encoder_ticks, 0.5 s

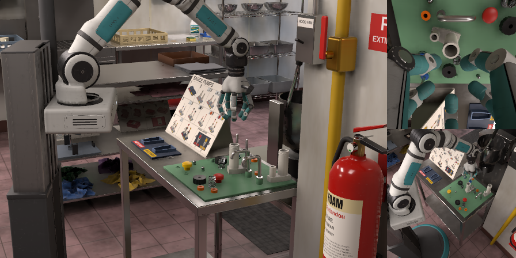R joints -19 33 97 0 50 -129, 592 181 230, 0 0 -100, -85 53 0, 48, tips 0 -34 146, 29 -10 145, 18 26 146, -18 25 145, -29 -10 145. Torso joints 815. Base. Camera 297 -1760 756, 7 96 -28, 100 -7 0
1835,2428,3152,2047,2613,576,48,0,-34,146,29,-10,145,18,26,146,-18,25,145,-29,-10,145,815,0,0,2048

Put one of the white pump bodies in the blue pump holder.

1835,2425,3150,2047,2618,576,52,0,-34,147,33,-11,146,20,27,147,-20,27,146,-33,-10,146,793,0,0,2048
